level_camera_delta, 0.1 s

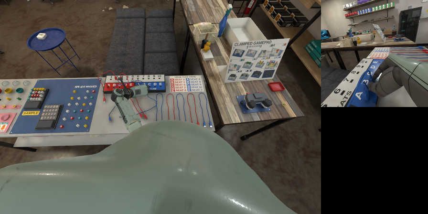R -133 809 602, 3 73 68, 100 -7 3, 1, tips 24 44 148, 21 74 150, 8 53 85, -13 48 76. Base. Camera 860, 0 88 47, 100 0 0

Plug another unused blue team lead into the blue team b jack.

R502498502499500503510t493490501i500502500m500499504r500501503 B500500500
